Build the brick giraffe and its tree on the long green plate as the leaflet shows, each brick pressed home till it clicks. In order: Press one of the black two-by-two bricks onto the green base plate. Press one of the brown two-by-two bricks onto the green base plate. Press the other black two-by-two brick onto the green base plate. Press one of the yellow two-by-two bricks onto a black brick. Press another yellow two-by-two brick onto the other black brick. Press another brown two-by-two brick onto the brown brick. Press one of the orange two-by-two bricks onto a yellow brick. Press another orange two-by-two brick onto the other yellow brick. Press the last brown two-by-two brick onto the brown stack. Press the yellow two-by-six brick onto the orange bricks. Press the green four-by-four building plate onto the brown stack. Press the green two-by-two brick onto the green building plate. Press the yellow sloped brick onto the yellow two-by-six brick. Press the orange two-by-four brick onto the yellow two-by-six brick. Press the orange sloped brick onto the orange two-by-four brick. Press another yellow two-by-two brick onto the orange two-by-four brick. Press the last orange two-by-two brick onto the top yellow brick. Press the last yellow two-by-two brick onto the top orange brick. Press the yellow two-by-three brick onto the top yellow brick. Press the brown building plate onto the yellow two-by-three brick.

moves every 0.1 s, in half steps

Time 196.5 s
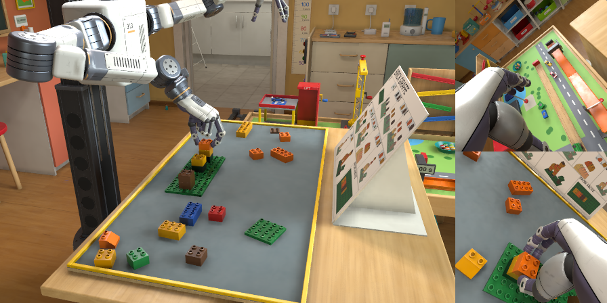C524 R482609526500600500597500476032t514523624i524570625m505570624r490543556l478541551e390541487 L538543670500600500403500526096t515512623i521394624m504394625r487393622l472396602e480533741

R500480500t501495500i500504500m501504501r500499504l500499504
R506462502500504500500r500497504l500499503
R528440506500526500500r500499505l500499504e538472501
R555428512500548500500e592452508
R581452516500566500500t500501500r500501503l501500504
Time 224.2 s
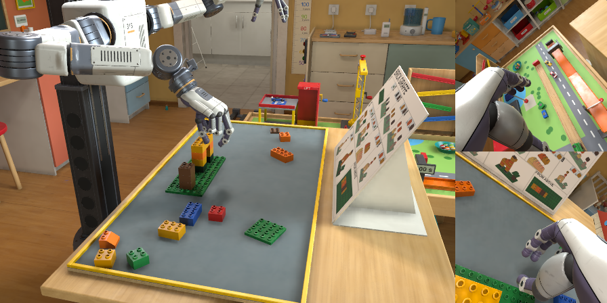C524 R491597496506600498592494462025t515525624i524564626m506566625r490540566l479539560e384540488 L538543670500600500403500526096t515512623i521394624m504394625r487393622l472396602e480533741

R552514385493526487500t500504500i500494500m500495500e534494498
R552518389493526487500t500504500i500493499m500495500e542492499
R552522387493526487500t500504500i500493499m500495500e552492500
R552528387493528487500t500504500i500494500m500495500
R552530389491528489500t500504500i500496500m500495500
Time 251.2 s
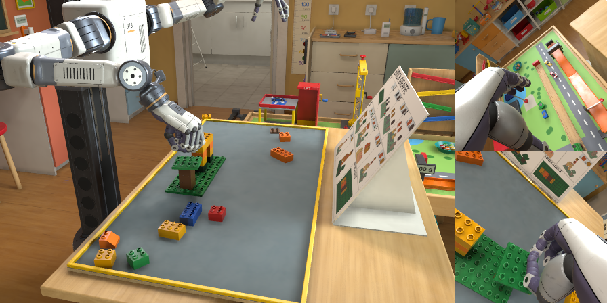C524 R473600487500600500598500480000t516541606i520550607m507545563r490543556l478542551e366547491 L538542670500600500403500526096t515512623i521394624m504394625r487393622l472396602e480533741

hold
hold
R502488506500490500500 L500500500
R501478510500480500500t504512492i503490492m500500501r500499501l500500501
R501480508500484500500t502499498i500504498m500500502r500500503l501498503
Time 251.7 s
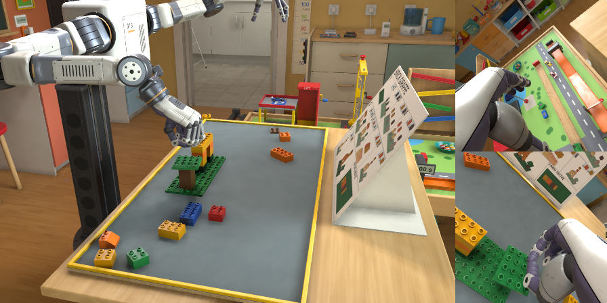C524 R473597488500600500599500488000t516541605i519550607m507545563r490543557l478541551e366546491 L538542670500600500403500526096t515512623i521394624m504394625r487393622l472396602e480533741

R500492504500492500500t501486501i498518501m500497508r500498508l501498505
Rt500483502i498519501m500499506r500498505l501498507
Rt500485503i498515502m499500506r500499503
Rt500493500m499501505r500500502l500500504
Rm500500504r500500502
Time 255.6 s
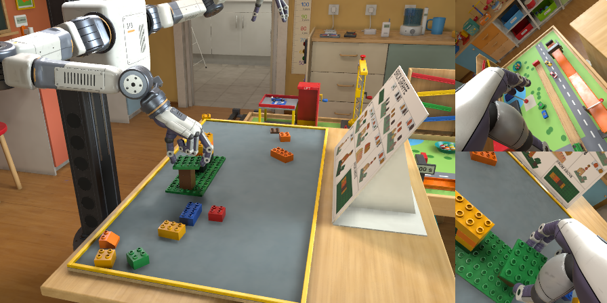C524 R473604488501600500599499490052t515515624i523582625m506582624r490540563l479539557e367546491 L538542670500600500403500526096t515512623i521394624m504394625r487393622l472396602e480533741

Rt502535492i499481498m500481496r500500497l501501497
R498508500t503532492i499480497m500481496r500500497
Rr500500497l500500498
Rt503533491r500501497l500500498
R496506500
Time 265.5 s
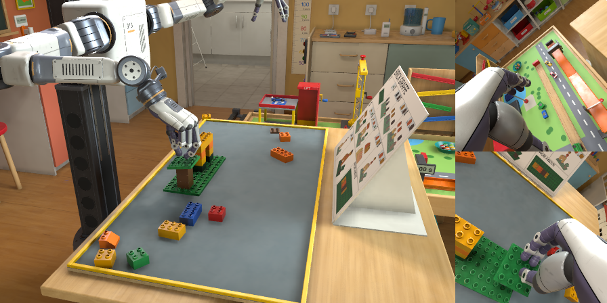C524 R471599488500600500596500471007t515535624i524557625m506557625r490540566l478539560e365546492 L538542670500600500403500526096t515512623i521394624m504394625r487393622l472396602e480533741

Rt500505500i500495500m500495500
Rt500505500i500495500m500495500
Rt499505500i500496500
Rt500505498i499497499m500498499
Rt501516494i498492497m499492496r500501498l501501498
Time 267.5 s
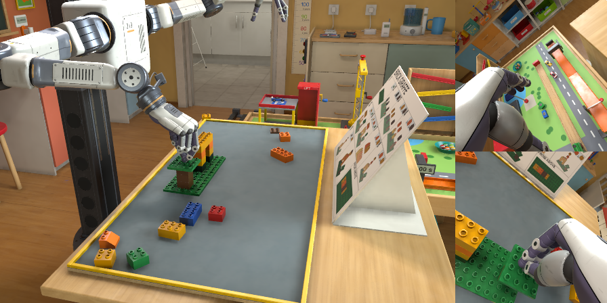C524 R471603489503600499596497471000t516546623i525548624m507547623r490542557l478542552e364547492 L537542670500600500403500526096t515512623i521394624m504394625r487393622l472396602e480533741

Rt502522489i495490496m498491496
R490526493t504528484i494487493m498488494
R495506490t505527485r499501499
R497492490m501488494l500500499
R498480494i494488494
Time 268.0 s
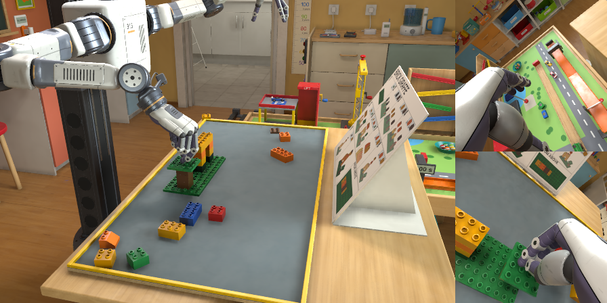C524 R471603489500600500596500471000t516550622i525547624m506547623r490543557l478542552e365547492 L538542669500600500403500526096t515512623i521394624m504394625r487393622l472396602e480533741

R500466498t502520489i495489495m499490494r500501499
R500458502t501511495i496495498m500496497r500500499
R500468502t501512495m500495497r500499500l501500500
Rt501516492i495493496m499493496r500499501l501500501
R500498498t501515492m499493496
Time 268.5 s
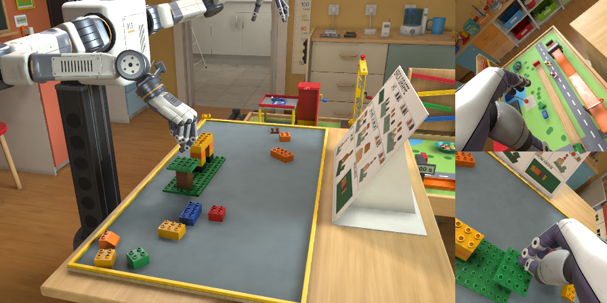C524 R470596488500600500596500471000t516550622i525549625m506546623r490542557l478542551e364547492 L538542670500600500403500526096t515512623i521394624m504394625r487393622l472396602e480533741

Rt502517491i495489495m499492496r500500501
Rt503523487i495487494m499489494
Rt499509496i496492497m498496498r500501498l500501498
Rt498501498i499493498m498500500
Rt498496500i502494499m499503502r500501498
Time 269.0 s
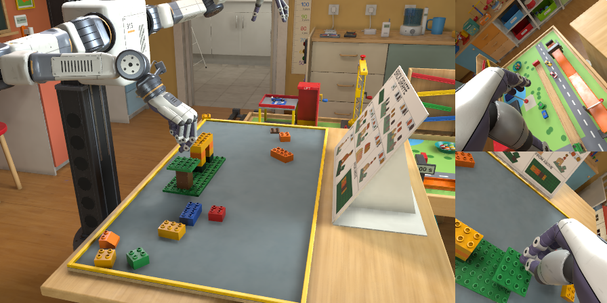C524 R471596488500600500596500471000t516550622i524552626m505546623r490543556l478542551e364547492 L538542670500600500403500526096t515512623i521394624m504394625r487393622l472396602e480533741

Rt498494500i500498499m500504502r500500501l500499501
R500500498i500499500m499504502
R497502486500502500500t498488502i502509502m499512504
R493502463500506500500t498475502i503520503m499521504r500498506l501498505
R483506429500514500500t498469502i502526502m498531505r500498505l501498507
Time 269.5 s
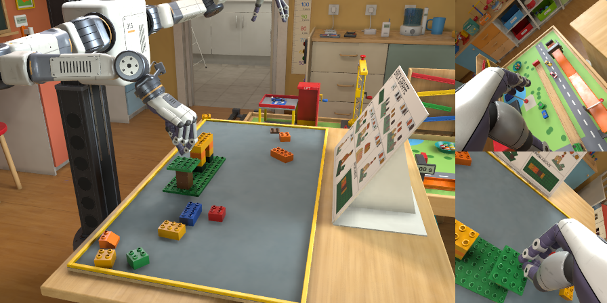C524 R470596487500600500596500470000t515544621i525553627m504550625r490543557l478541552e364547492 L538542670500600500403500526096t515512623i521394624m504394625r487393622l472396602e480533741

R477506400500520500500t499477500i500522500m501518500r500498507l501499504e490508505
R474508384500526500500t500489500m502512499r500499505l500500502e492508503
R474508380500530500500i498507499r500499503l500500502e500504500
R472514380500534500500i499501499r500500502
R472516380498534500500t501501501i499499499
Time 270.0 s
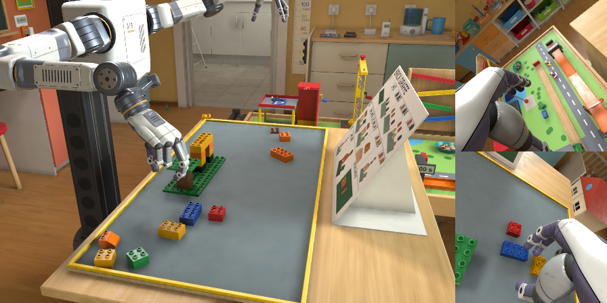C524 R464598458500600501586501449048t514516623i525579627m506577626r490540566l478539559e363548492 L538542670500600500403500526096t515512623i521394624m504394625r487393622l472396602e480533741

R472518380498536500500i499498499m500499500
R474522382498534500500i499499499
R474526382498532500500t501501501i499499499m501499499
R474528386498530500500
R475530394498526502500
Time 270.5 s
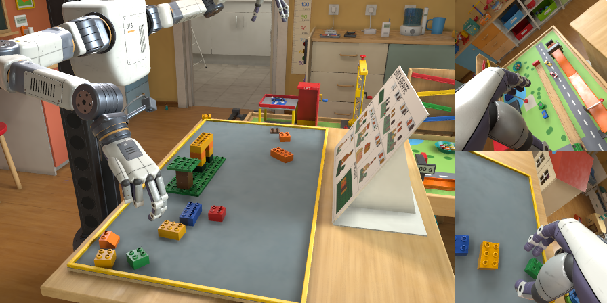C524 R458603431500600501570500429045t515517624i524576626m506576626r490540566l478539559e371545490 L538542670500600500403500526096t515512623i521394624m504394625r487393622l472396602e480533741

R480528408498520500500
R488522439498512500500
R494516468
R499508490
hold
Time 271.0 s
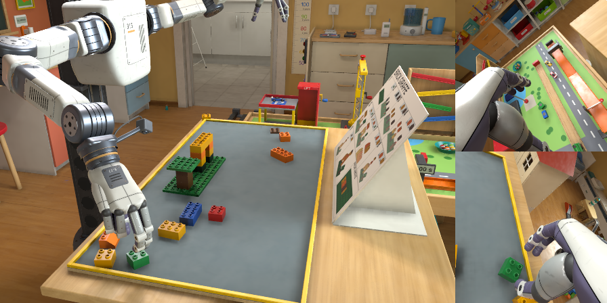C524 R454609415500600500561500421044t515517625i524576626m507576625r490540566l478539559e379543488 L538542670500600500403500526096t515512623i521394624m504394625r487393622l472396602e480533741

R500500500500500500500
hold
hold
R502502502
R504518504500502500500
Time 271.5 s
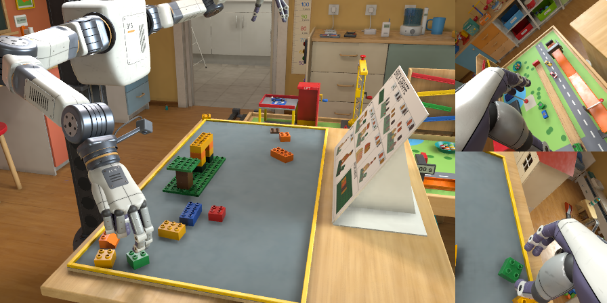C524 R454609415500600500561500421044t515517625i524576626m507576625r490540566l478539559e379543488 L538542670500600500403500526096t515512623i521394624m504394625r487393622l472396602e480533741

R506534506500504500500
R506544504500504500500
R504542502
R500532500500502500500
R500518500
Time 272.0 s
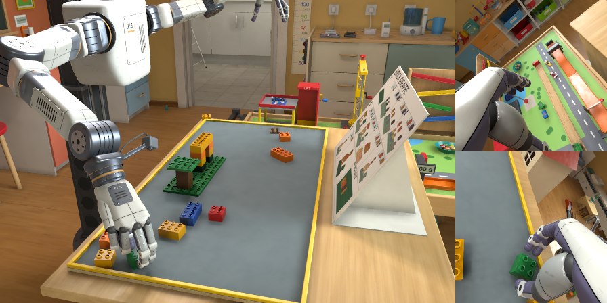C524 R455618416500600500559500419044t515517625i524576626m507576625r490540566l478539559e382544488 L538542670500600500403500526096t515512623i521394624m504394625r487393622l472396602e480533741

R500508500
hold
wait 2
Rt500505500i500495500m500495500
hold
Rt500505500i500495500m500495500
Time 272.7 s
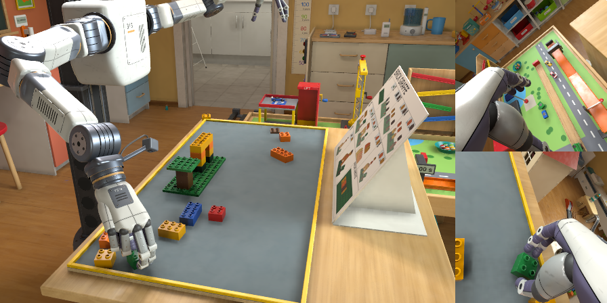C524 R455619416500600500559500419039t515520625i524574626m507574625r490540566l478539559e383544488 L538542670500600500403500526096t515512623i521394624m504394625r487393622l472396602e480533741

Rt500505500i500494500m500495500
Rt500505500i500495500m500495500
Rt500505500i500494500m500495500
Rt500502500i500498500m500499500
Rt501515496i499493498m499495498r500500498l501500499
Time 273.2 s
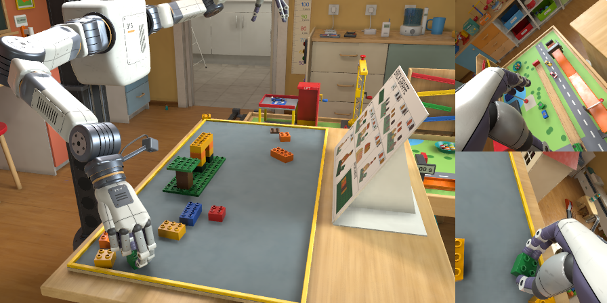C524 R455619416500600500559500419029t515524625i524567626m507568626r490540566l478539559e383544488 L538542670500600500403500526096t515512623i521394624m504394625r487393622l472396602e480533741

Rt503527491i498488496m499489495r500500497l501500497
Rt504535486i498483494m499485493
Rt504533487r500500497l501500497
Rt503533487i498481494m500483494r500500497
Rr500500497l500500498
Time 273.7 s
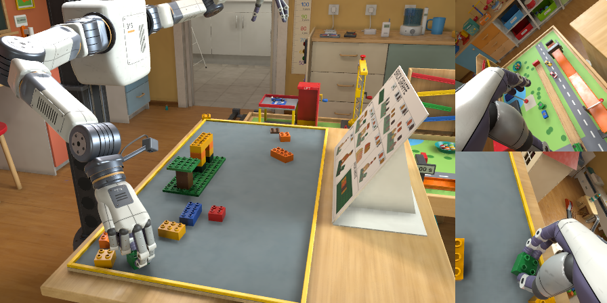C524 R455619416500600500559500419026t515527624i524567626m507567625r490540562l479540555e383544488 L538542670500600500403500526096t515512623i521394624m504394625r487393622l472396602e480533741

Rr500500497l500500498
R500490500
R500476502m498483493r500501497l500501498
R504456522500496500500
R510438559500490500500
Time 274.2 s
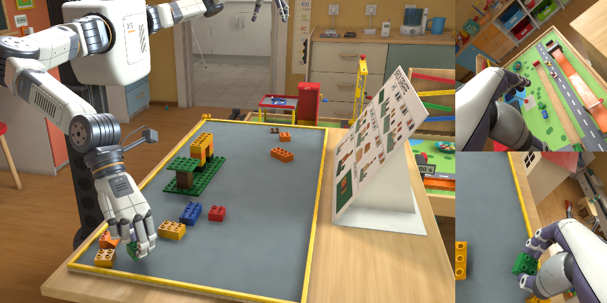C524 R455613418500600500560500420026t515527624i524567626m506567625r490541558l479541552e380544488 L538542669500600500403500526096t515512623i521394624m504394625r487393622l472396602e480533741

R515432595500482500500t504534487r500501498l500501499
R520442618500474500500
R523456626502468500500
R523464630502466500500r499502499l500501499e455516517
R523468630502464500500e461516513
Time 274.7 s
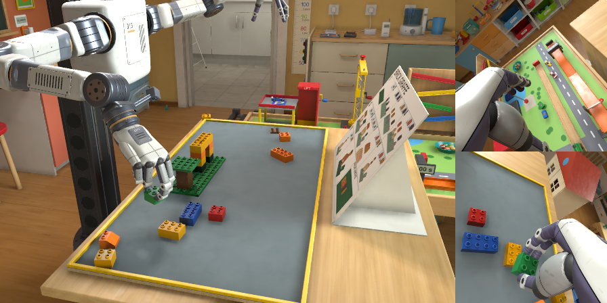C524 R460600447500600499577500436026t515527625i524567626m506567625r490542556l478542551e365546492 L538542670500600500403500526096t515512623i521394624m504394625r487393622l472396602e480533741

R523470634502462500500e473514510
R523476634502462500500e481506507
R525478636502462500500e492502503
R523484630502466502500e502502500
R524486622502472500500
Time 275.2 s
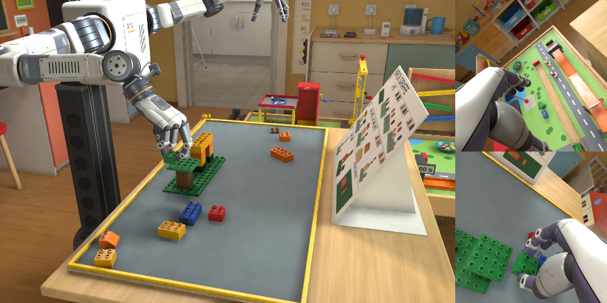C524 R466594480500600499593500463026t515527625i524567626m506567625r490543556l478542551e360548493 L538542670500600500403500526096t515512623i521394624m504394625r487393622l472396602e480533741

R522500594502480500500
R518520553502486500500
R513528517
R508522499
hold
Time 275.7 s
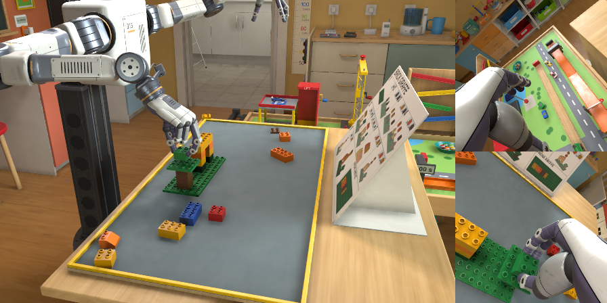C524 R470598489500600500595500470026t515527625i524567626m506567625r490543556l478542551e363547492 L538542669500600500403500526096t515512623i521394624m504394625r487393622l472396602e480533741

R502502498
hold
hold
hold
R500508496500502500500
R503512492
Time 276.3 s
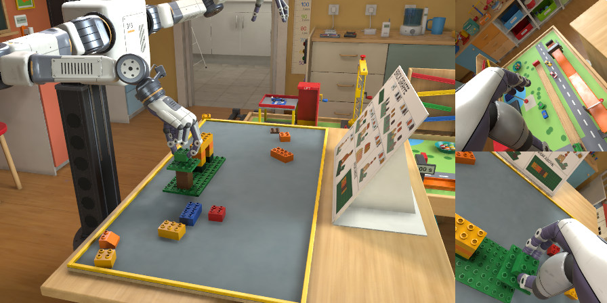C524 R470599489500600500595500470026t515527625i524567626m506567625r490543556l478542551e364547492 L538542670500600500403500526096t515512623i521394624m504394625r487393622l472396602e480533741

R505514492500502500500
R504512494
R502516498
R498520500
R496528502
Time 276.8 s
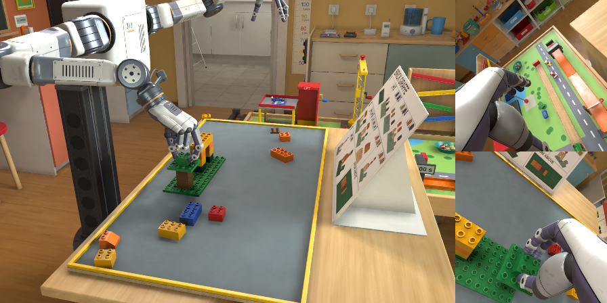C524 R471602488501600500595499469025t515526625i524566625m506567625r490543556l478542551e365546492 L538542670500600500403500526096t515512623i521394624m504394625r487393622l472396602e480533741

R496532502
R494530504
hold
hold
R496518502t503526491i498487496m500488496
R498508500t501509498i499495499m500496499
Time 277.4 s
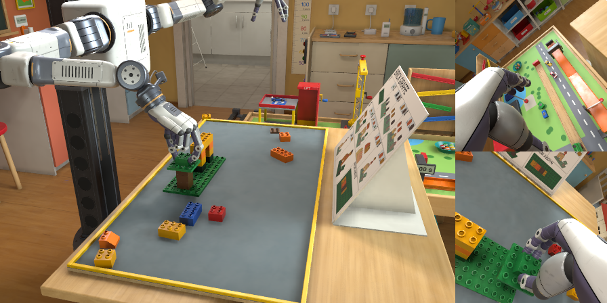C524 R470602488502600500595498469026t514527624i524567625m506567625r490543556l478542551e364546492 L538542670500600500403500526096t515512623i521394624m504394625r487393622l472396602e480533741

R500504500t500499500i500501500m500501500
R500500500t500497500i500503500m500503500
Rt500496500i500505500m500505500
R500496500t501490500i500510500m500510500r500498504l500498503
R500480500t501492500i500507500m500507500r500499504l501497505
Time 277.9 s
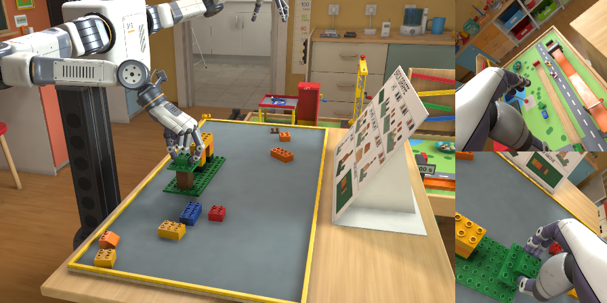C524 R470602488500600500595500469038t514521625i524573626m506574625r490542557l478542551e365546492 L538542670500600500403500526096t515512623i521394624m504394625r487393622l472396602e480533741

R500458500t501496500i500503500m500503500r500498507l501497505
R500420500l501499504
R500386500t500501500r500500503l500500504
R500366502r500500502
R502362506500504500500r500500502
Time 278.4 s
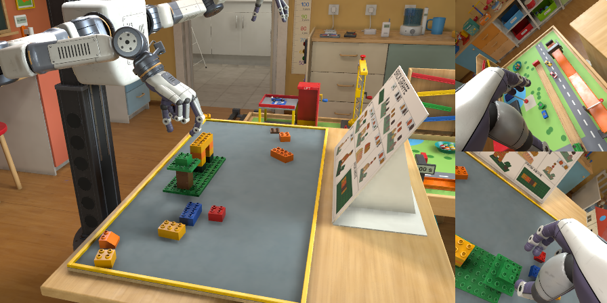C524 R470580488500600500595500469045t515517625i524576626m506577625r490541564l478539559e365545491 L538542670500600500403500526096t515512623i521394624m504394625r487393622l472396602e480533741

R506370530502522500500
R512388557506542498500r500500502l501500501
R518428589508562497500
R520468610508576495500e583450490
R522496616509582493500
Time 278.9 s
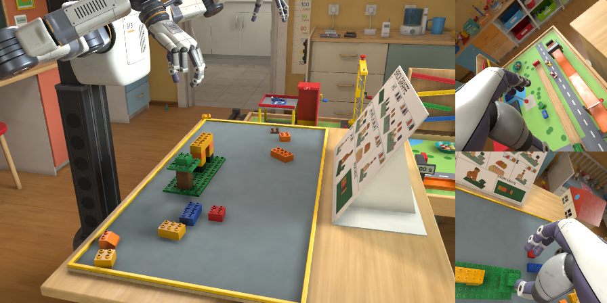C524 R473558504504600505576500435045t515517625i524576626m506577625r490541566l479539560e380538488 L538542670500600500403500526096t515512623i521394624m504394625r487393622l472396602e480533741

R520504612507584490500
R521522606507584490500
R519536604507584488500e642430530
R519552602505584488500e645416550
R517564597503584488500e643406572
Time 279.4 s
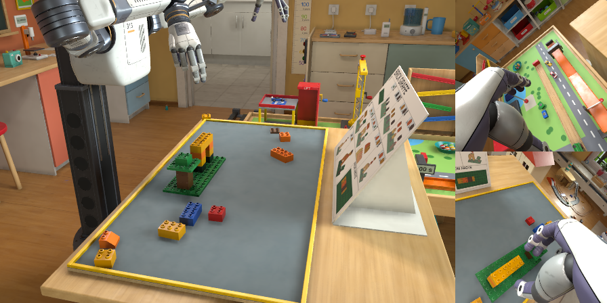C524 R479564530516599502515500401045t515517625i524576626m506577625r490541566l479539560e412520493 L538542669500600500403500526096t515512623i521394624m504394625r487393622l472396602e480533741

R514588583501582488500e636414588
R510610563499578490500e624450585
R505628536499558492500e604504561
R503636516500534494500e578548533
R502630504e555566516
